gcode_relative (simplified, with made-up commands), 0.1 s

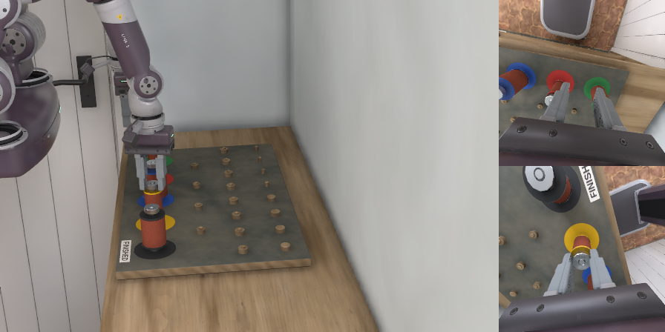R 354 -116 115, 0 0 -100, -98 20 0, 28. L 297 168 161, 0 0 -100, -1 100 0, 41. Base. Camera 428 -1650 798, 8 92 -39, 100 -10 -2

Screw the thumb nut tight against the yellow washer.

T1 G91 G1 X0.0 Y0.0 Z0.0 A0.0 B0.0 C-12.5 S19.9
